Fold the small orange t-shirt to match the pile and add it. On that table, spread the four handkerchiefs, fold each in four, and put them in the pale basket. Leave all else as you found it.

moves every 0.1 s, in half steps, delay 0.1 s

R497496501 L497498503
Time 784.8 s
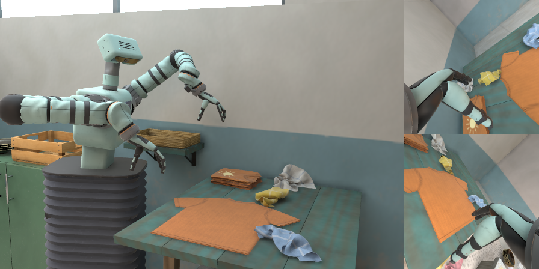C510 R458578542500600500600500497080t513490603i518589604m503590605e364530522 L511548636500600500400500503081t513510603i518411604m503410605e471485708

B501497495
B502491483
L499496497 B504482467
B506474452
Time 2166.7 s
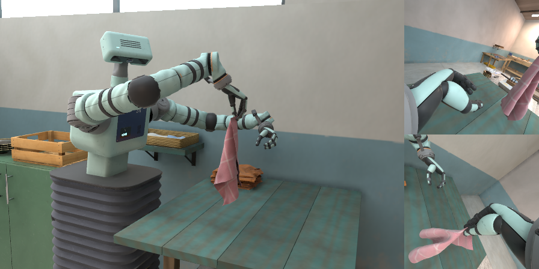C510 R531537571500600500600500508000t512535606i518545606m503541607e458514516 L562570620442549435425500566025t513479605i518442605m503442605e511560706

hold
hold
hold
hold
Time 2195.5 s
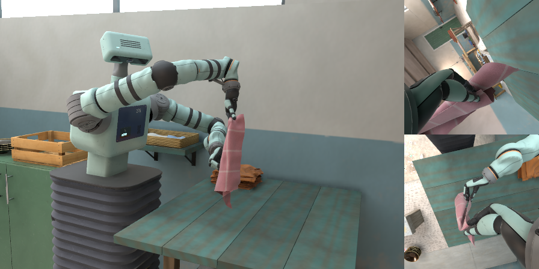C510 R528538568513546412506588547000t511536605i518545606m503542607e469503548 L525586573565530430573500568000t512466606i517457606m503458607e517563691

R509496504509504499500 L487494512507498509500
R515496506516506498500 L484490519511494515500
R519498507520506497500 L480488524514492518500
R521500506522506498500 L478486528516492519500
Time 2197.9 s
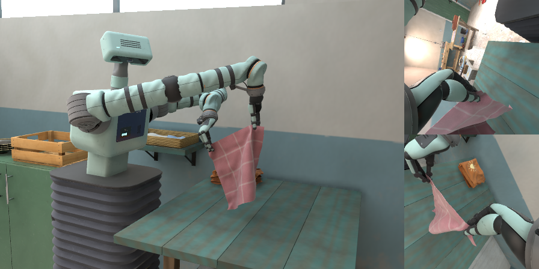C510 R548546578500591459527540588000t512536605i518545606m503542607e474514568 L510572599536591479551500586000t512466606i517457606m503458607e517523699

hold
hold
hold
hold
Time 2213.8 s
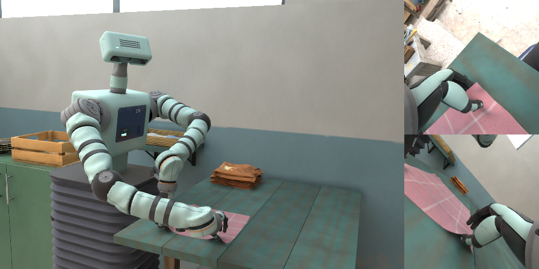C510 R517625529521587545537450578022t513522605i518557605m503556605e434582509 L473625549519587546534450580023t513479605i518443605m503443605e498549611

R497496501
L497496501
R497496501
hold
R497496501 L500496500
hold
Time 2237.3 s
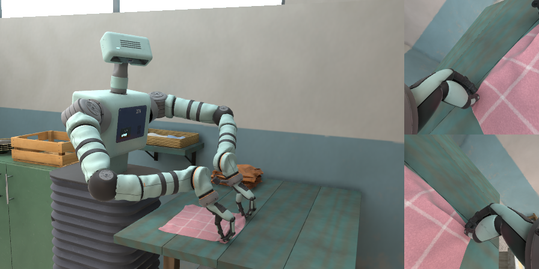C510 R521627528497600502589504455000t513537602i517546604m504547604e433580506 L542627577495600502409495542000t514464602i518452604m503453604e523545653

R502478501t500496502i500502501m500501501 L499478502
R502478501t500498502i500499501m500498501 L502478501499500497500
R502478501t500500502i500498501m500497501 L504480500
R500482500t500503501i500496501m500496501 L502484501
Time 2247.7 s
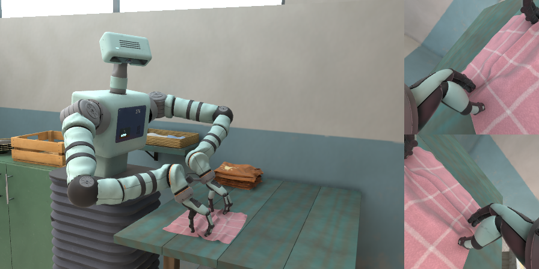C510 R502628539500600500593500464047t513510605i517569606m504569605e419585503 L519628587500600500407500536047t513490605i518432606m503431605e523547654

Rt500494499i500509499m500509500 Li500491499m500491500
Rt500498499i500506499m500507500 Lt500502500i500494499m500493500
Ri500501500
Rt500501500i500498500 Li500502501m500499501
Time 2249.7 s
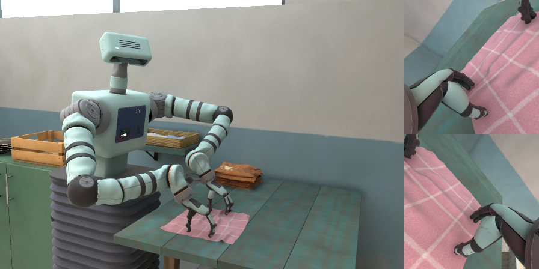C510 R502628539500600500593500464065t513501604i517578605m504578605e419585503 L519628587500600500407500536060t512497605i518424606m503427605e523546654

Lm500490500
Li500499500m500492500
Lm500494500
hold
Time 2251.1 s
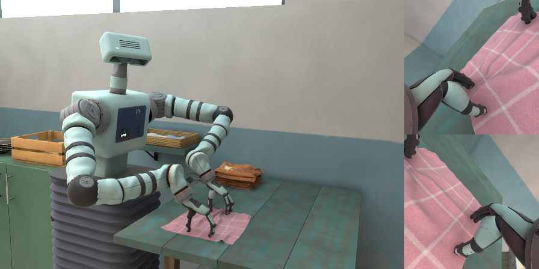C510 R502628539500600500593500464065t513501604i517579605m503578605e419585503 L519628587500600500407499536052t513491605i518428606m503425605e523546654

Lt500501500i500502500m500503500
Lt500502500i500499500m500501500
L497500503t500508501i500493501m500495501
Lt500512500i500489500m500490501
Lt500511499i500490499m500490500
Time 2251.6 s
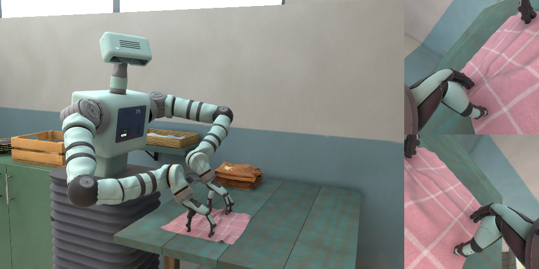C510 R502628539500600500593500464065t513501604i517579605m503578605e419585503 L519628587500600500407500536062t513498606i518423606m503424605e523546654

L497500501t500506499m500491500
Li500498500m500494500
Rm501503501
L499500502
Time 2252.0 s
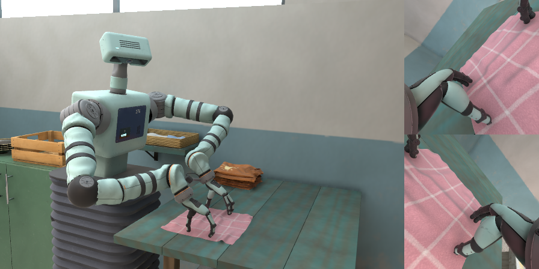C510 R502628539500600500593500464065t513501604i517579605m503578605e419585503 L519628587500600500407499536079t513506605i518415605m503414605e523546654

hold
hold
Rm500503501 Lm501500500
Lm500501500
Lm500501500
Lm500501500
Lm500502500
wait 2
R499500502t500506500i500494500m500496500 L499496502t500495500i500505500m500506501
R499498502t500511500i500488500m500490500 L499494502t500489500i500510500m500511501
R499494502t500511500i500489500m500488500 L500492500499502502500t500489500i500511500m500513500
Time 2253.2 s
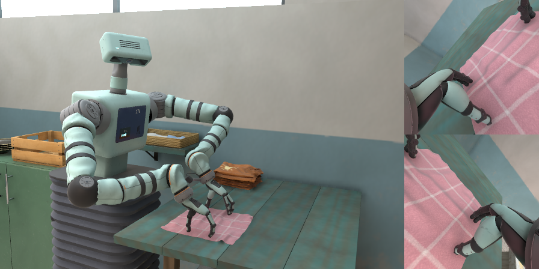C510 R502628539500600500593500464060t513504604i517575605m504577605e419585503 L519628587499600501407499536072t513503605i518419606m504417605e523546654

R497490501501502503500t500505500i500494500m500495500 L500490500t500490500i500510500m500512500
R497488501t500499500i500499500m500499500 L500490500500502500500t500497500i500501500m500504500
R497490501500502500500t500506500i500495500m500498500 L500490500t500489499i500506499m500503499
R499494502t500501500i500499500 Lt500499500i500501500m500502500
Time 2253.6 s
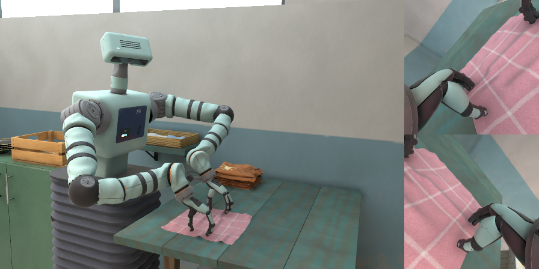C510 R502627538499600500593501463045t513510604i517567605m504569605e420584503 L519627587498600501407498537051t513492605i518428606m504429605e524545655

Rt500504500i500497500 L503496499500502500500t500496500i500504500m500504500
R499498502500502500500t500499500i500501500 L504498500t501490499i500507500m500504500
Rm500499500 L504498500t502475494i499516497m500508498
Rt500499500 L504498500t500498500i500503500m500502500
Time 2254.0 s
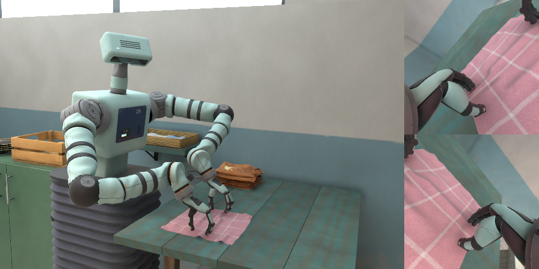C510 R502627538499600501592501462040t513513604i517565605m504567605e420585503 L520626586498600501408498538036t513483604i518436605m504434605e524545655

R499498504 L503498499500502500500t499509501i500495500m500499500
R499498504500502500500 L502500501m500497501
R499500502 L502500501
R499504502 L500504500
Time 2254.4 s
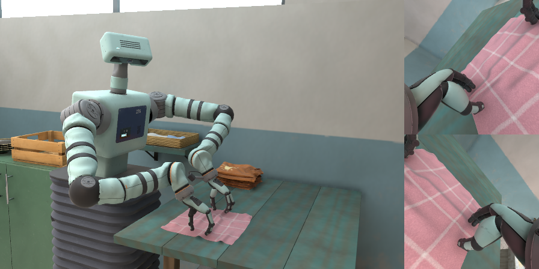C510 R502627539499600501592501461040t513513604i517565605m504566605e420585503 L521627586498600501408498539038t513485604i518435605m504435605e524545655

R499506502 L497506501
R499506502e503496499 L497506501
R497504501 L499504502
R497504501 L499502504
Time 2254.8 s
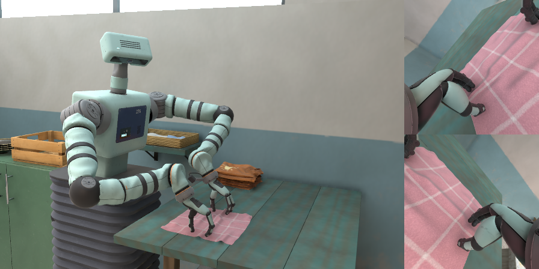C510 R502628539499600500592501461040t513513604i517565605m504566605e420585503 L521628586498600501408498539040t513487604i518434605m504435605e523546655

Ri500501500
L497502501500500500500
hold
Rt500503500i500498500m500498500 Lt500497500i500502501m500502501
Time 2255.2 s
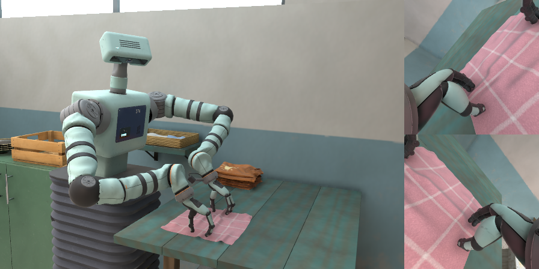C510 R502628539500600500592501461040t513513604i517565605m504566605e420585503 L521628586499600501408499539040t513487604i517434605m504434605e523546655

Rt500508500i500492500m500492500 Lt500491500i500508500m500508500
Rt500504500i500496500m500496500 L499502502500500500500t500495500i500507500m500506500
Rt500505499i500497500m500499500 Lt500495500i500503500m500501500
Rt501510498i500494499m500499500 Lt500499500i500501500m500501500
Rm500498500 Lt500497500i500504500m500504500
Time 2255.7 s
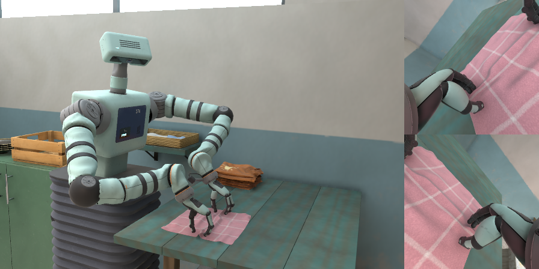C510 R502628539499600500592501461030t513518604i517561605m504561605e420585503 L521628586500600500408500539029t513480604i517439605m504439605e523546655

Rt500507499 L497502501t500496500
Rt500504500i500496500m500497500 Lt500496500i500504500m500504500
Rt500503500 Lt500499500i501500500m500499500
Rt500503500i500497500m500497500 Lt500495499i500503500m500501500
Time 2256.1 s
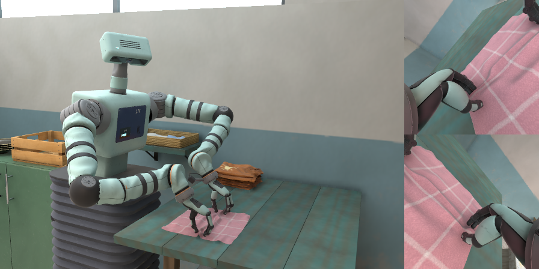C510 R502628539499600500592501461017t513527603i517555604m504558604e420585503 L521628586499600500408499539022t513477604i517443605m504444605e523546655

Rt500503499i500496499m500497500 Lt501491498i500506499m500502500
Rt500503499m500497500
Rt500503499 Lt501494498i500505499m500503499
Ri500498500 Lt500496499i500503499m500503500
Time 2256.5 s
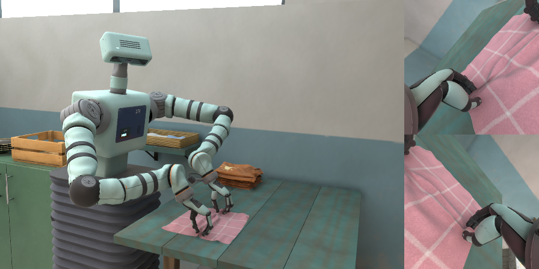C510 R502628539499600500592501461010t514530602i517552604m504554604e420585503 L521628586499600500408499539011t514470603i518447604m504446604e523546655

hold
Rm500499500
Rt500501500i500498500 Lt500500501i500501500
Lt500502501i500500501
Rt500502500 Lt500503501i500499501
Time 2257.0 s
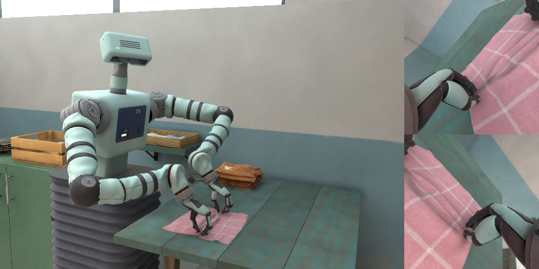C510 R502628539499600501592501461006t514532602i517550604m504553604e420585503 L521628586499600501408499539009t513470603i518449604m504448604e523547655

Rt500501500m500500501
Rt500500501
Rt499498501i500501501 Lt500502501
R499498502t499497501i500502501m500501501
R497496501t499491501i500507501m500506501 Li500498501
R497494501t499486501i500512501m500510501 Lm500500501
R499490502t500486501i500512501m500510501
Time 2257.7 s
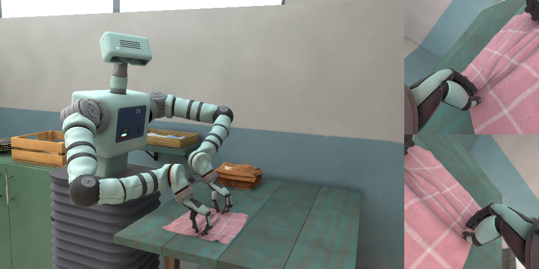C510 R502628539499600501592501461020t513524604i517556605m504558605e420585503 L521628586499600501408499539010t513471604i517449605m504448605e523546655

R499490502
R497492503 Li500499500
R495494502
R495496502498500499500
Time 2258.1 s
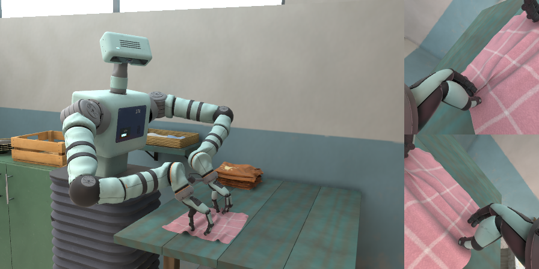C510 R501627539499600501592501461036t513515604i517564606m504564606e420584503 L521628586499600501408499539010t513471604i517449605m504449605e523546655

R494500504
R496504505
R499506502501500498500
R499508502
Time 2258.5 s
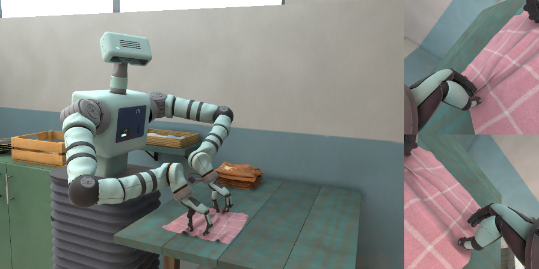C510 R501628539500600500592500461036t513515604i517564606m504564605e419585503 L521628586499600501408499539010t513471604i517449605m504449605e523546655

R497504501
R497504501m500501500
hold
Ri501501500
hold
Rt500505500i500495500m500496500
R499504502499500497500
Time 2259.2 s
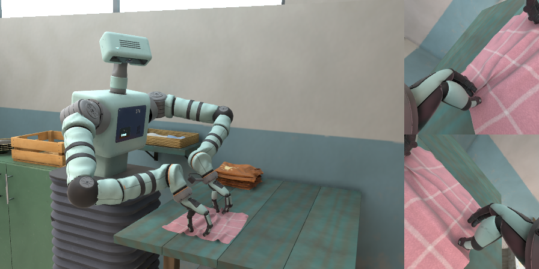C510 R501628539500600500592500461036t513515604i518563605m504563605e419585503 L521628586499600501408499539010t513471604i517449605m504449605e523546655

R497504501497500497500i500495500m500496500
R497504501497500497500t500505500i500494500m500496500
Rm500496500
R500506500499500497500t500505500
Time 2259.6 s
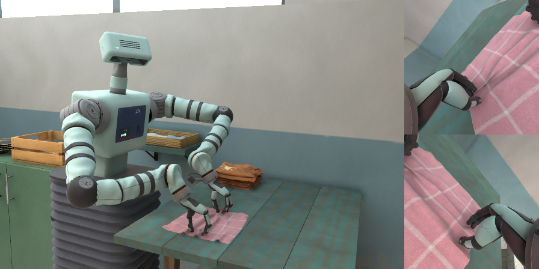C510 R501628539502600499592497461027t512517605i518556606m504557605e418586504 L521628586499600501408499539010t513471604i517449605m504449605e523546655

Rm500498500
R498506499500500496500t501506500
Rt501505499i500497499
Rt501509498i500493498m500498499
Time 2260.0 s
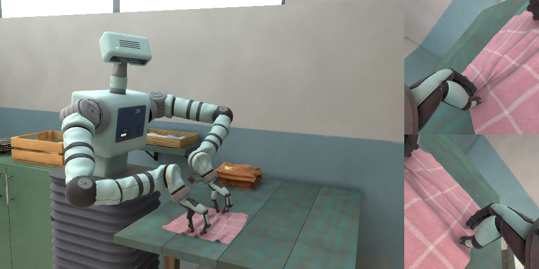C510 R500628539504600499592496461023t512519605i518554605m504556605e417586503 L521628586499600501408499539010t513471604i517449605m504449605e523546655

R500506500498500499500t501510498i500492498m500497499
Ri500495499
R500504500t501505499m500498500
Ri500499500m500498500
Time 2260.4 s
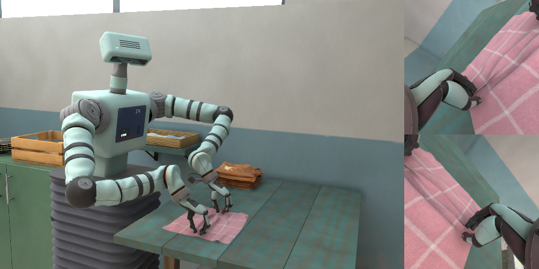C510 R501628539504600498592495461009t513529602i518547604m504553604e417586504 L521628586499600501408499539010t513471604i517449605m504449605e523546655

Rt500500501
Rt500498501i500501501
Rt500497501m500500501
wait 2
Rt500496501
hold
R499496502501500503500i500501501
R499492502502500505500
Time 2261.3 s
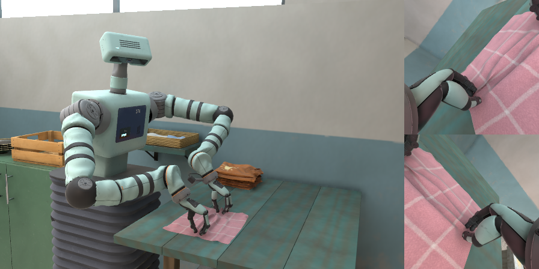C510 R501628539504600498592495461009t513528603i518548605m504551605e418586504 L521628586499600501408499539010t513471604i517449605m504449605e523546655

R500488500502500505500t500497501
R500486500500500504500t500498501i500506500m500504500
hold
R499494502i500505500
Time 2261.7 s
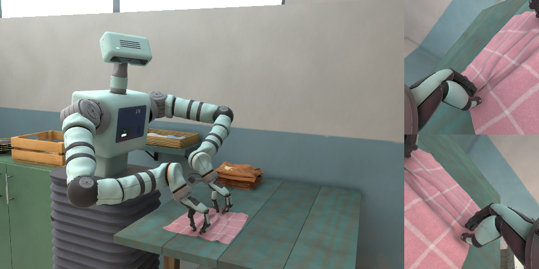C510 R501626539501600499592499461016t513524604i518552605m504554605e419585503 L521628586499600501408499539010t513471604i517449605m504449605e523546655

hold
hold
Rt500497500i500503500m500503500
Rt500491500i500509500m500508500
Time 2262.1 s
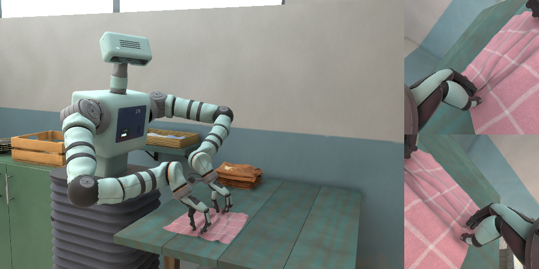C510 R501626539501600499592499461020t513523604i518556605m504556605e419585503 L521628586499600501408499539010t513471604i517449605m504449605e523546655

Rt500489500i500510500m500510500
Rt500492500
hold
hold
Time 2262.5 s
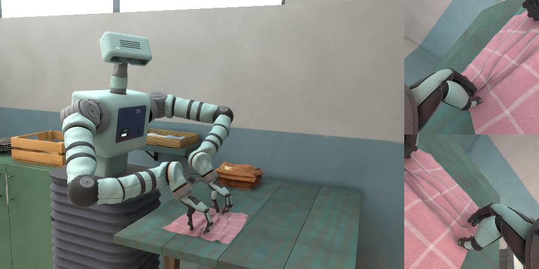C510 R501626539501600499592499461040t513513604i518565605m504566605e419585503 L521628586499600501408499539010t513471604i517449605m504449605e523546655

hold
hold
hold
R500498500
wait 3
R499500502
R499504502
R499506502502500501500
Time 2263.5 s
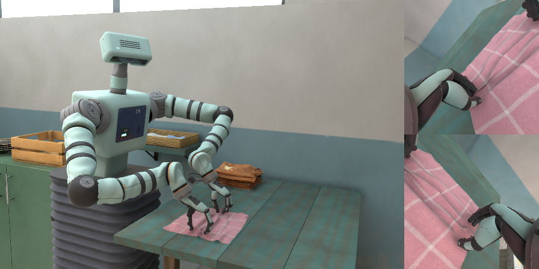C510 R501627539501600499592499461040t513513604i518565605m504566605e419585503 L521628586499600501408499539010t513471604i517449605m504449605e523546655

R499506502
R499506502
R497504501
R497504501
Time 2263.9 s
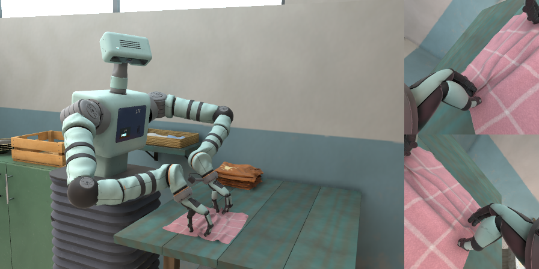C510 R501628539501600500592499461040t513513604i518565605m504566605e419585504 L521628586499600501408499539010t513471604i517449605m504449605e523546655

hold
hold
Rt500504500i500497500m500497500
Rt500510500i500491500m500492500
R499506502499500502500t500504500i500496500m500496500
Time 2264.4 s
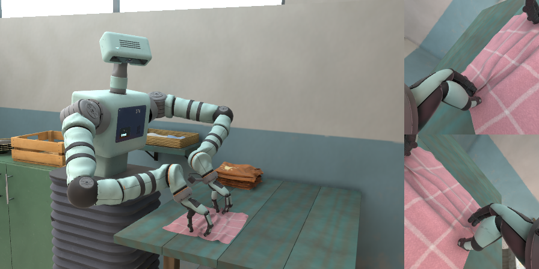C510 R501628539501600500592500461035t513515604i518563605m504563605e419585504 L521628586499600501408499539010t513471604i517449605m504449605e523546655

Rt500506499i500497499m500499500
R497506501t501510499i500494499m500499500
Rt501510498
Rm500498500
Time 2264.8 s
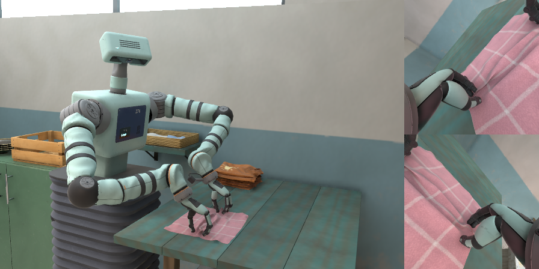C510 R501628539500600500592500461022t513524604i518557605m504560605e419585504 L521628586499600501408499539010t513471604i517449605m504449605e523546655

Rt500506499i500496500m500497500
hold
Rt500503500i500497500m500497500
Rt500503500i500497500
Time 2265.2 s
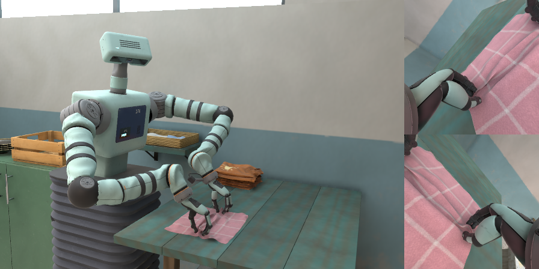C510 R501628539501600500592499461014t513529603i518554604m504557604e419585504 L521628586499600501408499539010t513471604i517449605m504449605e523546655

Ri500497500m500497500
Rt500503500i500497500
Ri500496500m500497500
hold
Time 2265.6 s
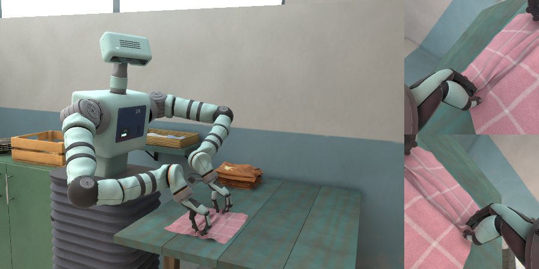C510 R501628539501600500592499461007t513532603i518551604m504554604e419585504 L521628586499600501408499539010t513471604i517449605m504449605e523546655

Rt500499500i500499500
hold
Rt500498501
Rt499497501i500502501
hold
Rt499497501m500501501
Rt500497501i500502501
R497502501
R497496501
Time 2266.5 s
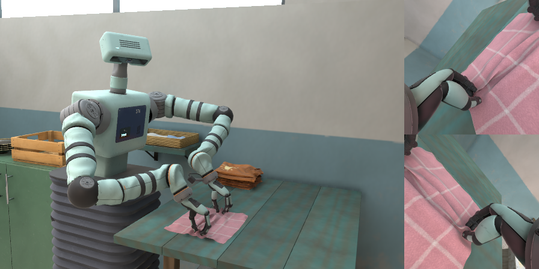C510 R501628539500600500592500461009t513530604i518550605m504553605e419585504 L521628586499600501408499539010t513471604i517449605m504449605e523546655

R497492501500500500500
R499488502
R499488502t500496500i500503500m500501500
hold
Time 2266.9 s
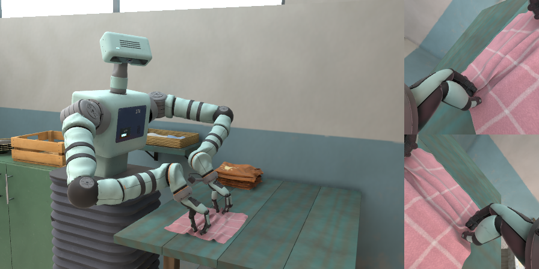C510 R501627539500600500592500461012t513528604i518552605m504554605e419585503 L521628586499600501408499539010t513471604i517449605m504449605e523546655

hold
hold
Rt500499500i500501500m500501500
R497498501t500495500i500505500m500504500
R495498502
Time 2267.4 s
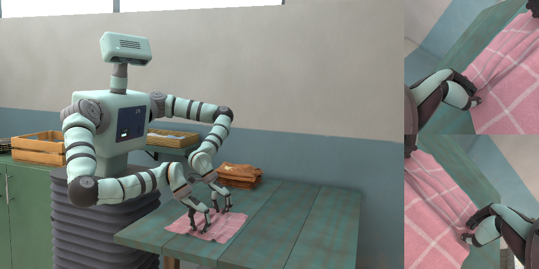C510 R501627539500600500592500461018t513524604i518555605m504555605e419585503 L521628586499600501408499539010t513471604i517449605m504449605e523546655

Ri500503500
R497498503
R496498505
R496498505499500497500
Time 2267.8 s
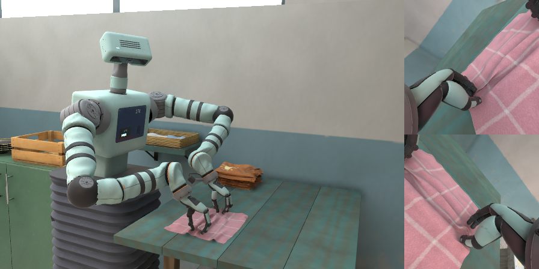C510 R500627540500600500592500461026t513520604i518559605m504558605e419585503 L521628586499600501408499539010t513471604i517449605m504449605e523546655

R497502503498500495500
R497504501
R497506501499500497500
R497506501
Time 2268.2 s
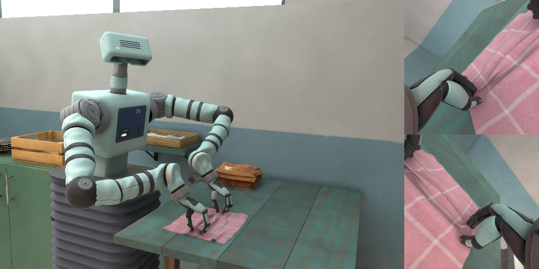C510 R500628540503600499592497461026t513520604i518559605m504558605e417586504 L521628586499600501408499539010t513471604i517449605m504449605e523546655

R499504502
R500506500t500500501
hold
Rt500499501
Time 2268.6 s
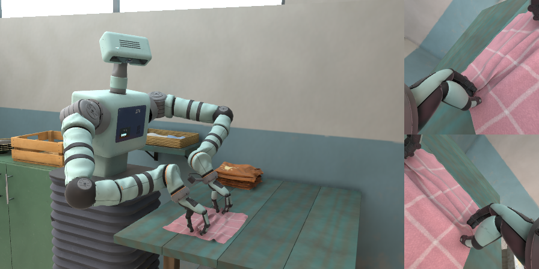C510 R500628540503600499592497461025t512520604i518559605m504558605e417586504 L521628586499600501408499539010t513471604i517449605m504449605e523546655

R500506500
hold
Rt500502500i500498500m500497500 Lt500499500i500501500
R501506498t500504500i500495500m500495500 Lt500495499i500503500m500502500
R503506499499500497500 Lt500492498i500505499m500503499
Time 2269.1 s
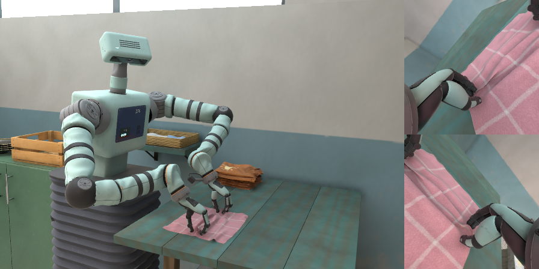C510 R500628540503600499592497461023t512520604i518557605m504556605e417586504 L521628586499600501408499539008t513470604i517450605m504449605e523546655

R503506497t500505500i500495500m500495500
R503506497t501500500i500495500m500495500 Lt500494498i500504499m500502499
R505506498497502497500i500495500m500495500 Lm500502500
R505506498i500495500m500495500 Li500503499
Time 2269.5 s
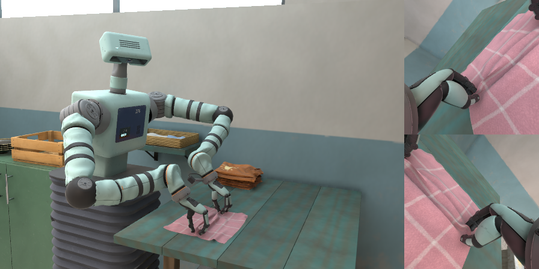C510 R501628540504600498592495461017t512520604i518550605m504550605e418586504 L521628586499600500408499539000t513465603i518453604m504452604e523547655

R503508497499500497500i500495500m500495500
Ri500495500m500495500 Lt501496499
R501508498i500494500m500495500
Ri500494499m500495500
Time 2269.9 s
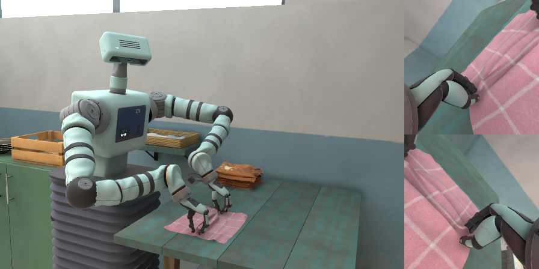C510 R501628539505600498592495461013t512518605i518545606m504544606e418586504 L521628586499600500408499539000t513465603i518453604m504453604e523547655

Ri500494499m500494500 Lm500501500
Rt501506499i500498499m500499499
Rt501511499i500496499m500499499
Rt502515498i499495498m500498498
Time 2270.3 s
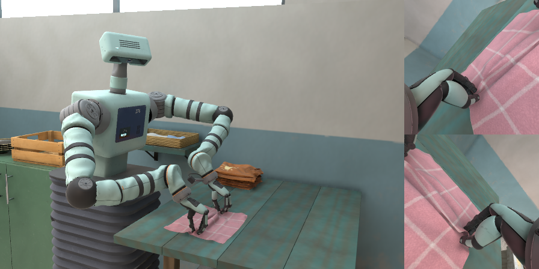C510 R501628539505600498592495461005t512521604i518538604m504540605e418586504 L521628586499600501408499539000t513465603i518453604m504453604e523547655

Rm500497499
Ri499496498m500497499
Rt502509498i500495498m500497499
Rt502510498
hold
Ri499494497m500496499
